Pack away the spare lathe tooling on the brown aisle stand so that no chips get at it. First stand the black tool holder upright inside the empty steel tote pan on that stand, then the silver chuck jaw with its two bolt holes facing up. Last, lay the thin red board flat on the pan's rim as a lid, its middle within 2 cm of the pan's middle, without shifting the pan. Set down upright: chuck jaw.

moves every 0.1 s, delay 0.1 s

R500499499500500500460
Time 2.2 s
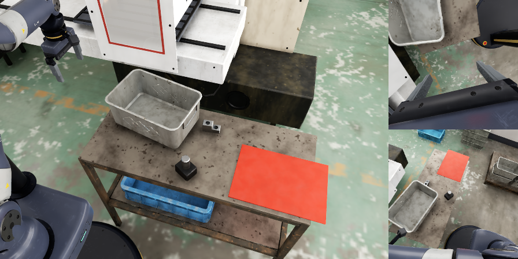C551 R395666450499600499469499405110e391582369

R506501495500501500500
R516503489500502500500
R527504483500503499500
R535506478500503499500
R542508473500504499500
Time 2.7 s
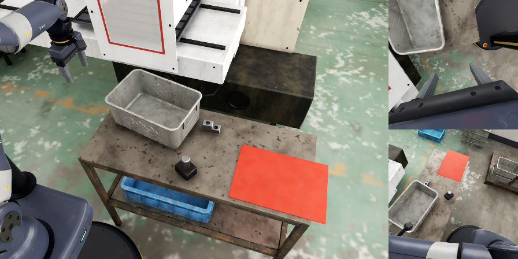C551 R403668445500600499466499406074e393581366

R546508471499505499500
R548509470499505499500
R548509470499505498500
R548509469499505498500
R546510470500505499500
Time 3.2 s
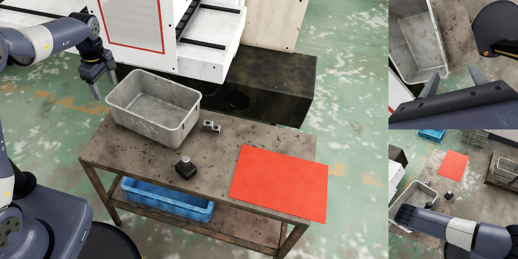C551 R429673429502600498457499410070e402576358

R547512470500505499500
R547513470499505498500
R546515471499506498500
R545517472499506498500
R545519471499505498500
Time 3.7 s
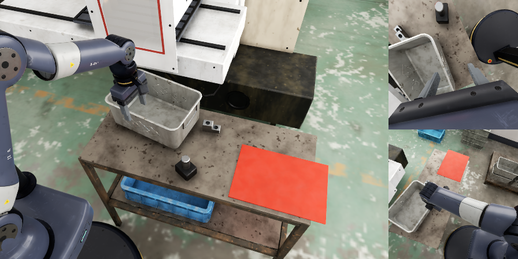C551 R455681413503600497448499415070e413576354

R545520471499505498500
R545522472500505498500
R544523473500505498500
R540523474499505499500
R536522476499505499500
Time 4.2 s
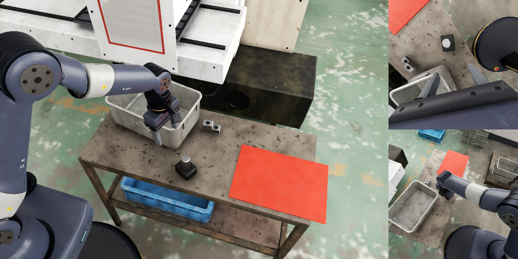C551 R479693397506600496440500420070e426581352

R530518481500504498500
R523514485
R514508491500501499500
R505503496
hold
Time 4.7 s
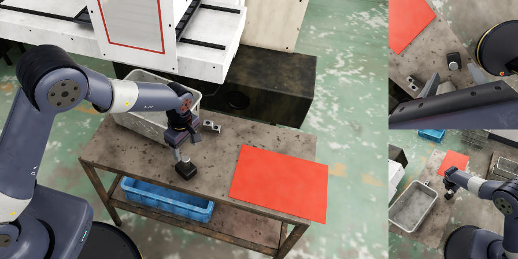C551 R492702389507600495436500423070e437588351

hold
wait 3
R499498499
hold
hold
R499501500
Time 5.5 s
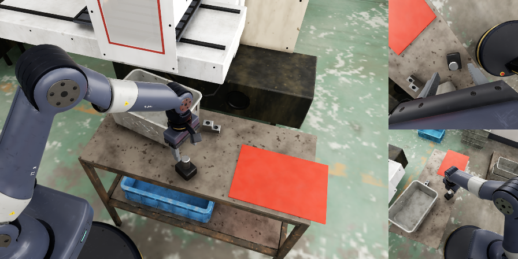C551 R492701389507600495436500423070e437588351

R498510500
R498521501
R498530501
R499533501
R500531500
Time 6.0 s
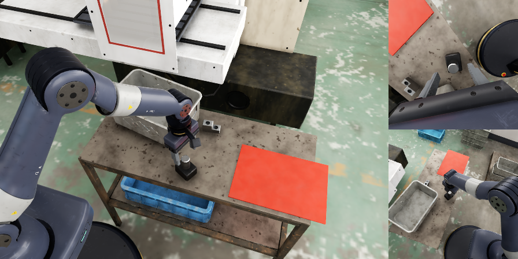C551 R491710389507600495436500423070e439592354

R500527499
R500521498
R500515499
R501506499
R500501499
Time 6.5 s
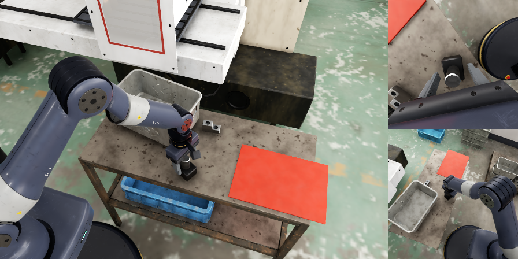C551 R491723389507600495436500423070e444599358

hold
hold
R499499499500500500460
R499499499500500500460
R499500500500500500460
R500500500500500500460
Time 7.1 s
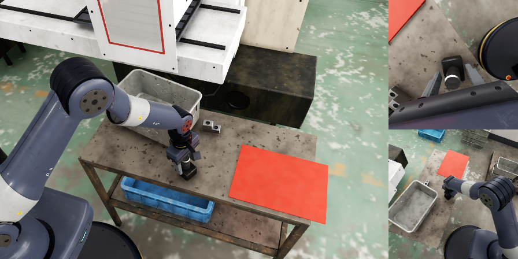C551 R491724389507600495436500423056e445600358

R500499499500500500460
R499499499500500500462
hold
hold
hold
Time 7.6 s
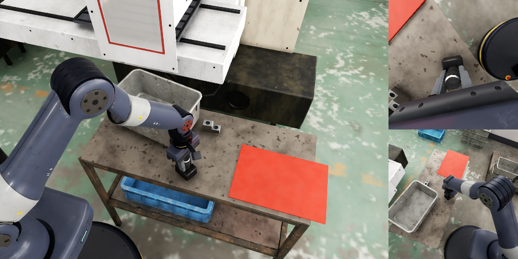C551 R492724389506600494436500423030e445600358

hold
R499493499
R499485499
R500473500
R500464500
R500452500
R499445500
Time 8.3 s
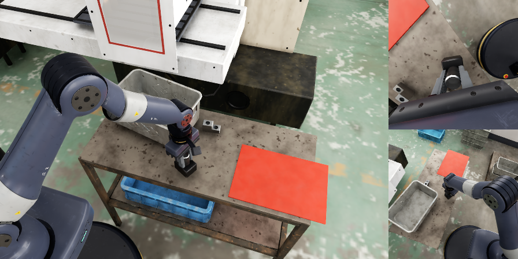C551 R491716389506600494436500423030e442595356

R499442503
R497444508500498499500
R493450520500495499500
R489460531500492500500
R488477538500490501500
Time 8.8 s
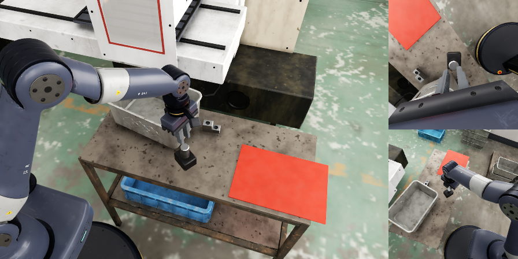C551 R490687394508600495439501421015e431583350

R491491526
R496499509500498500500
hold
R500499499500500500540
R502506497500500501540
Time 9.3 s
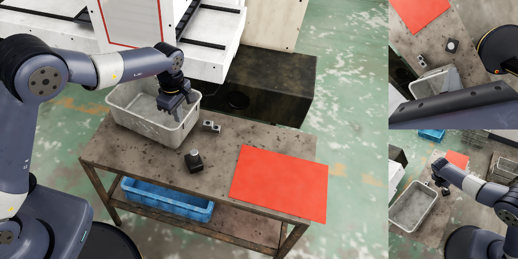C551 R487680405508600496446500416000e429583353

R506515494501500501540
R511523491502500502540
R514529488502500503540
R516533486502501503540
R516533487502501503535
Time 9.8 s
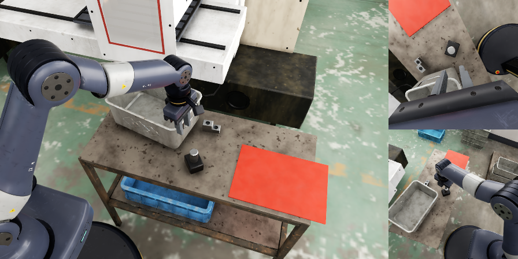C551 R491690401504600497446500416035e434587354

R514528489501500503500
R510522491501500502500
R506512495
R502504497501500500500
hold
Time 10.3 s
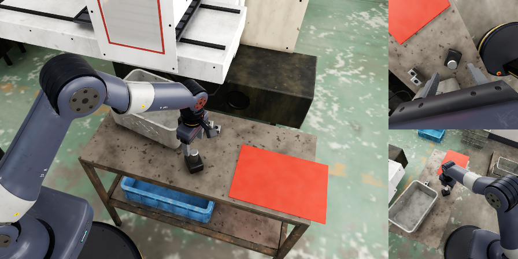C551 R498704396500600500445500416070e443595354

hold
R499508501
R499519501
R500526501
R500528501
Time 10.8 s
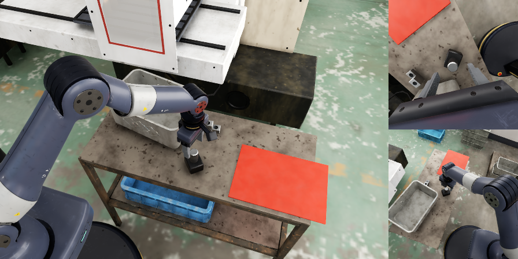C551 R498708396500600500446500416070e444597355

R500527501
R499523500
R499518499
R499512499
R499506499
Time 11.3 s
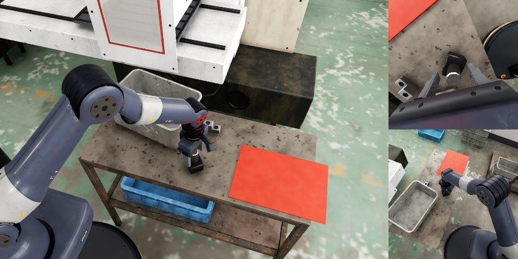C551 R498722397500600500445500416070e449605359

hold
hold
R500499500500500500460
R500499500500500500460
R499499499500500500460
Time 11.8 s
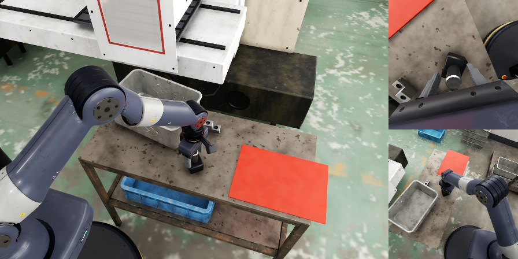C551 R498724397500600500445500416062e449606359

R499499499500500500460
R499499499500500500460
R500499499500500500461
R500499500
hold
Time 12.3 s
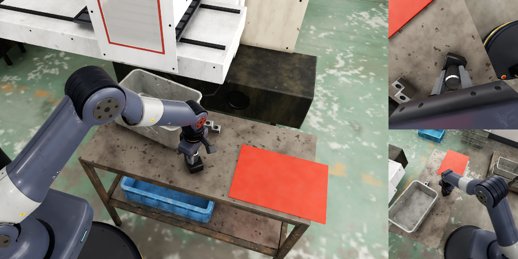C551 R498724396500600500445500416030e449606359

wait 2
R500493500
R500486500
R500474500
R500465499
R499453499
R499446500
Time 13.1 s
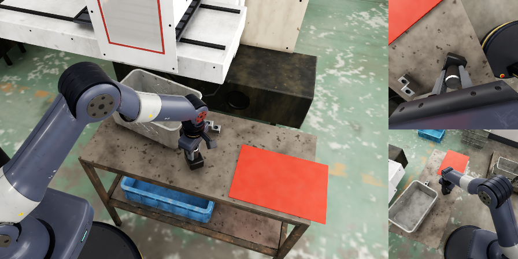C551 R498716396500600500446500416030e447601357

R498443502
R496446505500498499500
R491448515500496499500
R485454526500494500500
R480466535500492500500
